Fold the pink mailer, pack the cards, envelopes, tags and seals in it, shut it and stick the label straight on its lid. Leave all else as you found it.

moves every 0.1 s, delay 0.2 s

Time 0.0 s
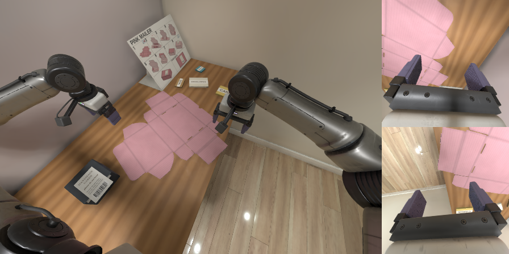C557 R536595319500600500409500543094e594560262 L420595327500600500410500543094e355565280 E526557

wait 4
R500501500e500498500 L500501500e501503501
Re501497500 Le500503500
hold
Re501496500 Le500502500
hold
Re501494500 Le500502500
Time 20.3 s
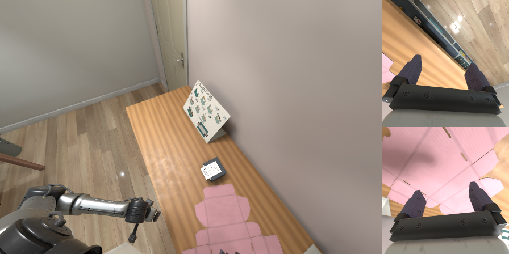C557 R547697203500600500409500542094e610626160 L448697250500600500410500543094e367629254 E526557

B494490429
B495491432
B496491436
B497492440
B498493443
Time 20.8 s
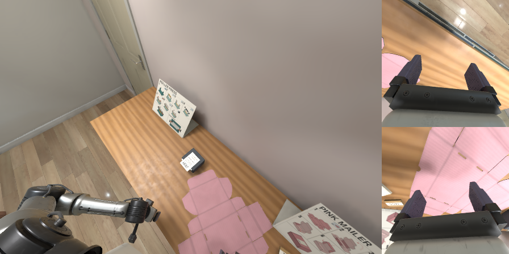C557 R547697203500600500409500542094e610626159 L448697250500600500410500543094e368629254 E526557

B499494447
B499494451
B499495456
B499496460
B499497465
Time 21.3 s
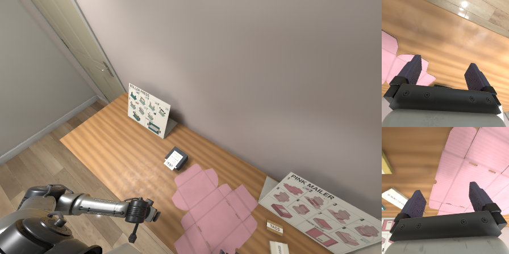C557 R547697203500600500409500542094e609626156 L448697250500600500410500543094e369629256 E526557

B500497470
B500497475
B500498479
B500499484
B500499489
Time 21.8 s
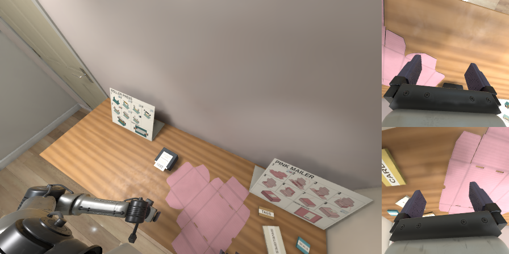C557 R547697204500600500409500542094e609627157 L448697250500600500410500543094e369629255 E526557

B500500494
hold
hold
hold
hold
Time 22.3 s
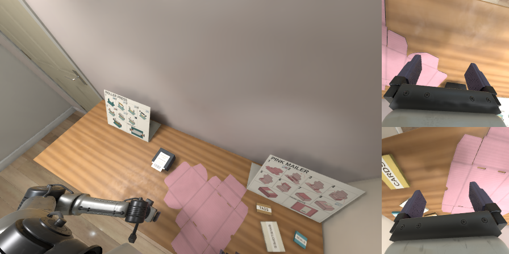C557 R547697203500600500409500542094e609627156 L448697250500600500410500543094e369629256 E526557

E491504
E468514
E437527
E414538
E409540
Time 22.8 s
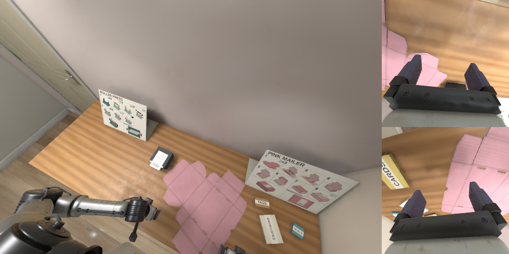C559 R550696209500600500406500533094e617626168 L447696245500600500406500533094e368628243 E520560

E428531
hold
hold
hold
hold
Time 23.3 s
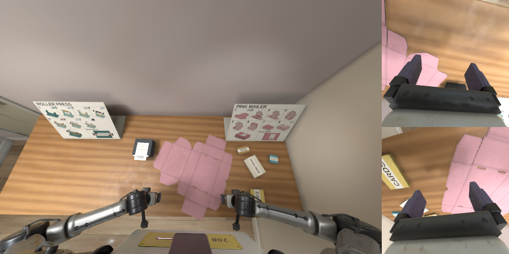C568 R557695230500600500400500500094e633624213 L447695229500600500400500500094e373627201 E500569

hold
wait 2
R502503511500500500460 L509505498500500500460
R503508525500500500460 L521512496500500500460
R506512541500500500460 L534519494500500500460
R508515550 L542524492500500500460
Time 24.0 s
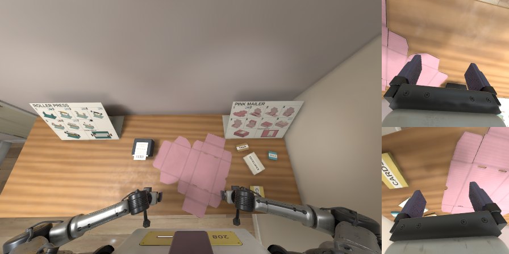C568 R557696235500600500400500499094e633624216 L451697228500600500400500499090e377630200 E500569

R509517558500500500460 L548528490500499500460
R509518560500500500460 L551528489500499500460
R508519562500499500460e488505531 L549527489500500500460e546527497
R508519562500499500460 L545525491500500500460e542522500
R508518563501500500460 L535520494500500500460
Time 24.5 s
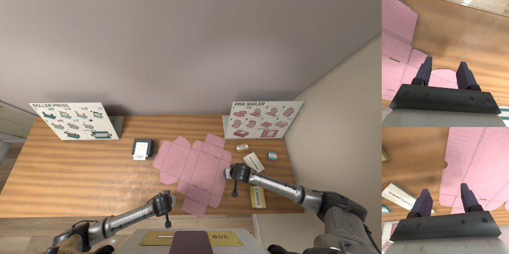C568 R561704261500600500400500499057e629627226 L473709224500600500400500498049e395644196 E500569

R509518560501500500460 L524514495500500500464
R508517557500500500465 L512507497
R507516554
R506512543
R504509530
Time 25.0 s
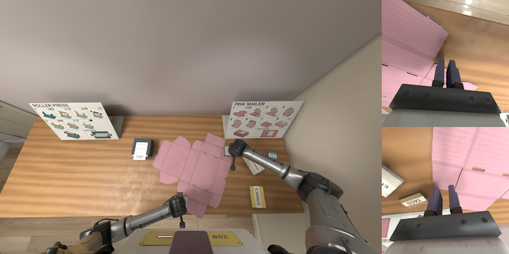C568 R565714293500600500400500498012e620630242 L487717221500600500400500498004e411652196 E500569

R502505515
hold
hold
hold
hold
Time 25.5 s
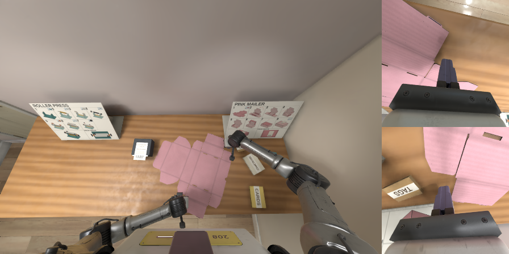C568 R566717304500600500400500498000e613632249 L486717221500600500400500498000e411652196 E500569

hold
R500509499 L500509499
R500518499 L500517499
R499522498 L500520499
R499519499 L501518500
R500511500 L501511501500499499500
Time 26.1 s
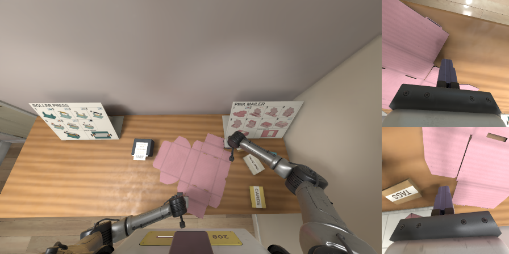C568 R566722303500600500400500498000e610634249 L486722221500600500400500498000e413652196 E500569

hold
R500502500500500500510 L500500500500500501500
R500501500500500500505 L500500500500501501500
hold
hold
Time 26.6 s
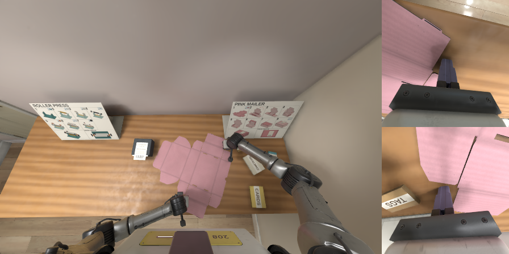C568 R566725303500600500400500498000e609635249 L487725221500600500400500498000e414653196 E500569

hold
hold
R499500500
hold
hold
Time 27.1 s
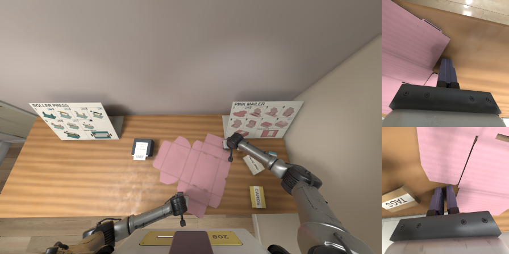C568 R566725303500600500400500498010e609635249 L487725221500600500400500499000e414653196 E500569

R497500499 L502500501500499500500
R496499497 L502500502
R500499489 L495500503500499499500
R507500478 L485500503
R512501463 L475500504500500500500
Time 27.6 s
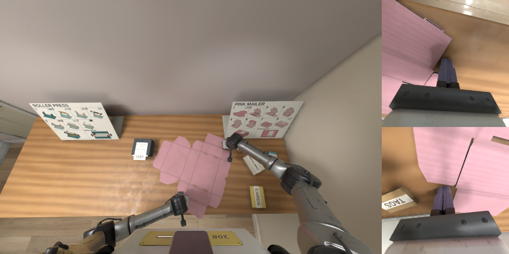C568 R565725302500600500400500498000e610635248 L487725222500600500400500498000e413653196 E500569

R514501451 L470500506
R513500443 L468500510
R509500440 L468500512
R505500438 L470500515e477489510
R502500437 L473500517e479490512
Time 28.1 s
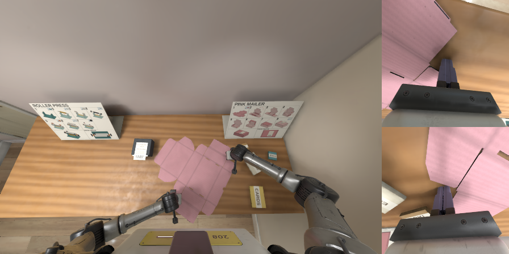C568 R571725279500600500400500498000e622632232 L473725225500600500400500497000e401648197 E500569

R497500438 L476500519
R493501438e509495472 L479500519
R488501438 L482500520
R485500440 L485500522
R481500440 L488500522
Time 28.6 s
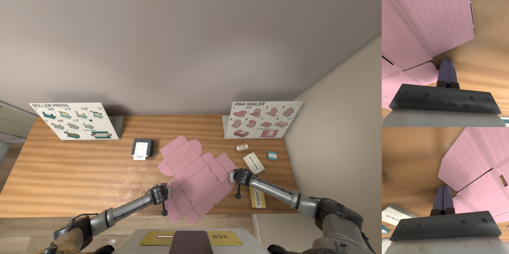C568 R571725250500600500400500498000e628629218 L461725233500600500400500497000e394644202 E500569

R477500441 L491500521
R473500445 L494500521
R470500447e485511474 L497500521
R470500452 L499500520
R473500458 L500500518
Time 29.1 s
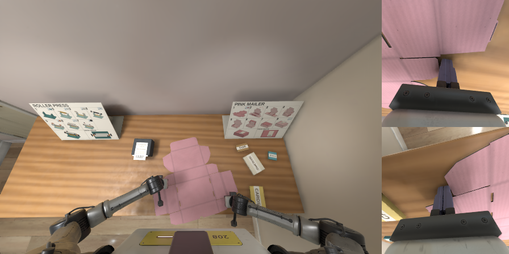C568 R561725219500600500400500498000e626632202 L455725245500600500400500498000e391643208 E500569

R479500469 L501500513
R485498478 L501498509
R495490488 L499490506
R502482492500502501500 L496482501
R505485495500506500500 L494483484500501500500e484490493
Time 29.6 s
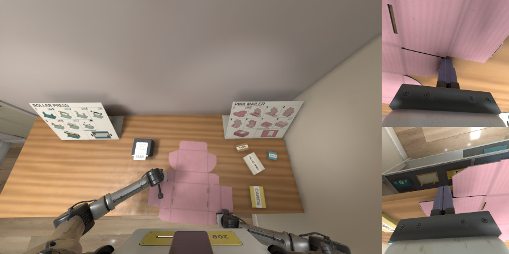C568 R548724198500600500400500498000e618636190 L454724253500600500400500498000e392643213 E500569

R503493495500509500500 L493489463500502500500e483488483
R501499496500507500500 L493496448500503500500
L494500443500504500500
R501500501 L495502441500504500500
L494502442500503500500
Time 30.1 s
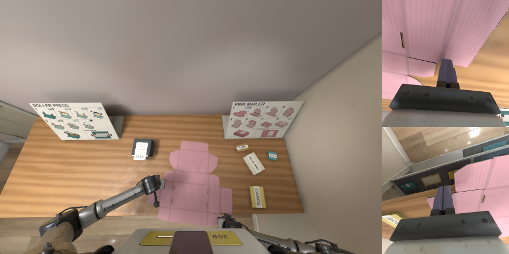C568 R550719196500600500400500508000e621633187 L452718238500600500400500501000e384637203 E500569

L495502445500503500500
L496501450500503500500e493490478
L497501462500502500500
L497501473500502500500
L498501486
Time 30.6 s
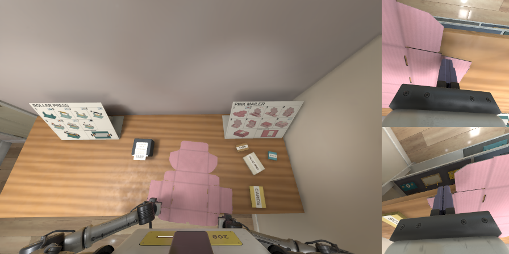C568 R550719196500600500400500508000e621633187 L449719209500600500400500507000e381632190 E500569

L500500495
hold
hold
R497511497 L499511498
R494521495 L499520497
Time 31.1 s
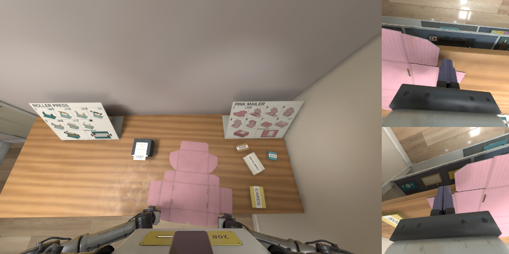C568 R550719196500600500400500508000e621633187 L449719204500600501400500508000e380631188 E500569

R492518496 L503517497
R491509500 L507509498
R492503502e493506504 L509503500
R493500501 L510502499
R497496500 L510499499
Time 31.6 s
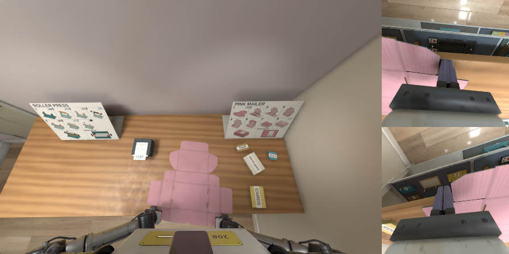C568 R546726195500600500400500508000e616637187 L449725203500600500400500508000e384634187 E500569

R497493499 L511496499
R495489500 L510491499
R492487500 L507487499
R490486500 L508485499499500498500
R491486500 L509486500
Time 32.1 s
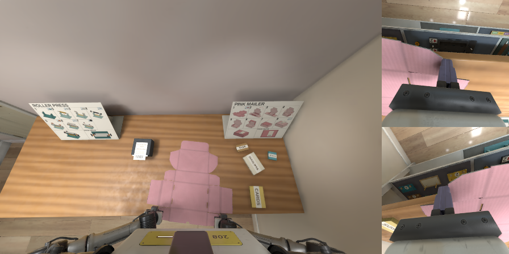C568 R546723195502600500400502508000e616637187 L451723203498600500400498508000e384634186 E500569

R492491500 L509491500
hold
L506499500
hold
L505500500
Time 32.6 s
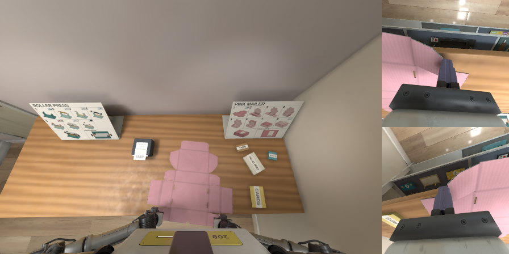C568 R544718195502600500400501509000e616636186 L452718203498600500400498509000e383633186 E500569

R499503499499500502500 L502503501
R507508499 L496509502500500498500
R510513499 L493514503
R506516500 L495516502e501503506
R499513500500500501500 L500512501500500499500
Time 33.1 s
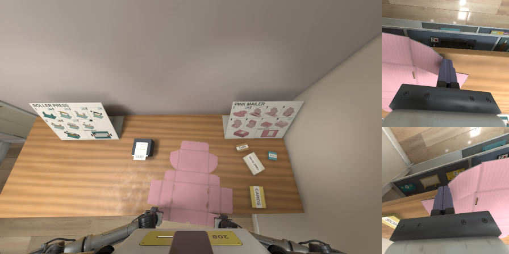C568 R545720195500600500400500509000e617636186 L451720203500600500400500509000e383633186 E500569

R494506501501500504500 L505506500499500496500
R493499500501500510500 L507500499499500491500
R492494500501500517500 L509494499498500483500
R490490500502500522500e519485507 L511490499498500478500
R487488501502500524500 L513488499498499476500
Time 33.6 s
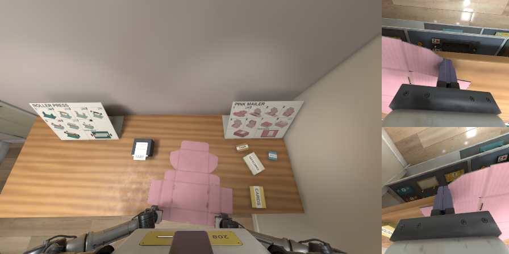C568 R546725195494600501401494509000e618636187 L451725203506600499401506509000e383633188 E500569

R483486501502500520500 L517486499498499480500
R478483502 L523482498
R472482504500500501500 L530482498500500499500
R472486504499500489500 L529486498501500511500
R471490502498500482500 L529490497502499517500
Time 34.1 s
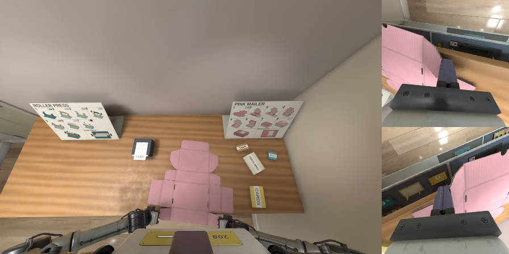C568 R539718196464593503407464508000e624631189 L458718203536593496407536509000e377628191 E500569

R470498502498500480500 L530498497502499520500e542532485
R471506502498500482500 L529507497502500519500e546533490
R471515501498500485500 L528516497501500516500
R477517501498500487500 L523516498501500513500
R484517501498500489500e466516503 L516517499501500511500
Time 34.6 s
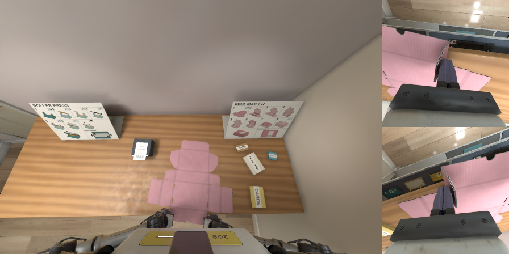C568 R526715197490599501401490509000e607642185 L471715202510599499401510509000e392640185 E500569

R491515501499500491500e475511505 L510515499501500508500
R496510501500500493500 L505511500501500506500
R499502500500500498500 L500502500500500502500
R503491499500500506500 L496491500499500494500
R510482499501500510500 L490482501499500491500
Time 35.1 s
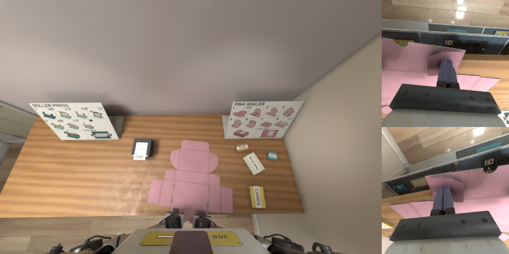C568 R518722198509600499401509509000e591650186 L479723201491600501401491509000e408648183 E500569

R518477498 L482477502500500494500
R525474498 L476474502
R530472497 L469472502
R533477504e535481505 L468477511e467481510
R534487520 L471487526
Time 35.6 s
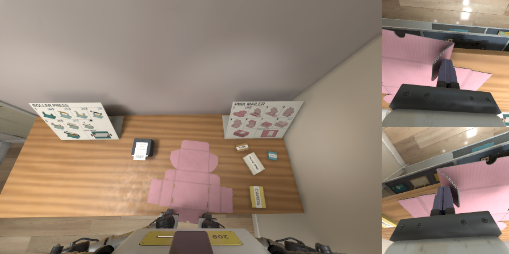C568 R527712197500600500400500509000e606642184 L471712202500600500400500509000e393639183 E500569

R531498538500500500500 L477498543
R526508548 L484508552
R521514552 L489514555
R520516554e508500533 L491516557
R520516554e507500533 L491516556
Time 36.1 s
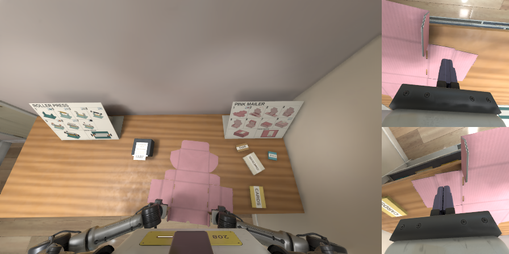C568 R541708210500600500400500509000e617637192 L459708217500600500400500509000e385636192 E500569

R520516553e505499530 L492516555
R518516548e502500526 L493516551
R515516541e500501522 L493516544
R510517530 L496517532
R503519517 L499519517
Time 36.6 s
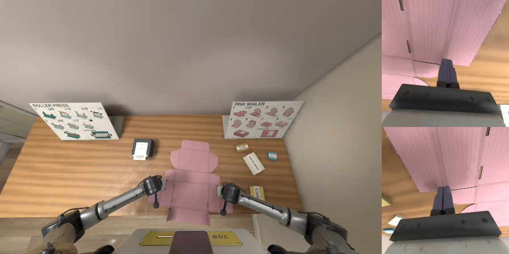C568 R552718239500600500400500509000e620638210 L454718248500600500400500509000e389641211 E500569

R498518507 L503518506
R494512501 L506512500
R492506500 L508506499
R491502501 L510503499
R490501501 L511501499
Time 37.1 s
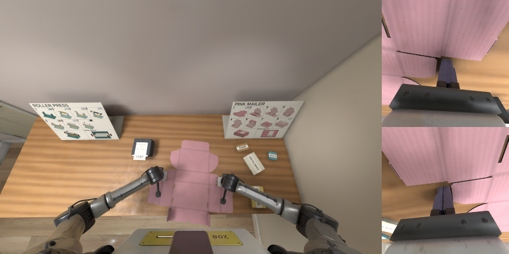C568 R552725246500600500400500509000e616640213 L454725255499600500400499509000e393644214 E500569

R493498500 L510498499
R496494500 L509494499e500499503
R494489500 L508490499
R491486501 L508486499
R490485500 L509485498
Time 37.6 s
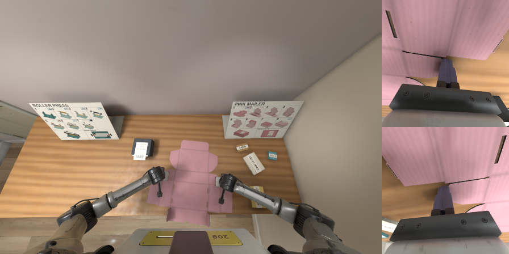C568 R551724246501600500400502509000e615641213 L456724255498600500400498509000e394644215 E500569

R491487500 L509488498
R493493500 L508494498
hold
hold
R502506500 L499506501
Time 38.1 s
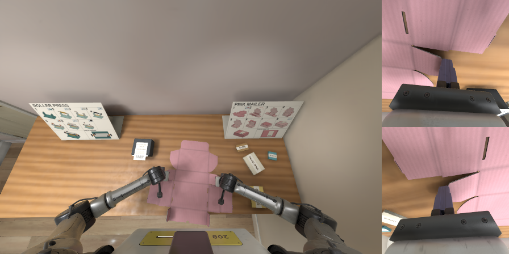C568 R549719247502600500400502509000e616640213 L457719255498600500400498509000e393644215 E500569

R508513501 L493513503
R507516501 L493516503
R503514501 L497514502500500499500
R497509500500500503500 L504509500499500497500
R493503500501500507500 L507502499499500493500
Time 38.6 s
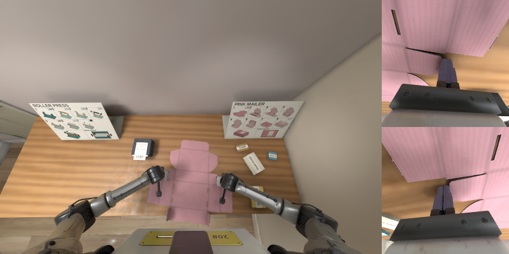C568 R552724247500600500400500509000e616641213 L455724256500600500400500509000e393644215 E500569

R493496501502500514500 L508496499499500486500
R491491501502500520500e518486499 L510492499498500479500
R488488500502500523500e519485500 L512489499498500477500
R485487501502500522500e515488501 L515487499498500478500
R480485501502500515500 L520484497499500485500
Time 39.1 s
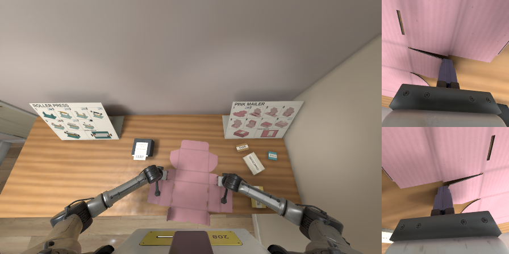C568 R550723247479598502403479509000e622636212 L457723256521598498403521509000e388640214 E500569

R474483502501500506500 L525482496499500495500
R467484502499500495500 L532485495500500506500
R471487502498499484500 L530488497501500516500
R470494503498500480500 L531495497502500520500
R471503502498500480500 L530503497502500520500
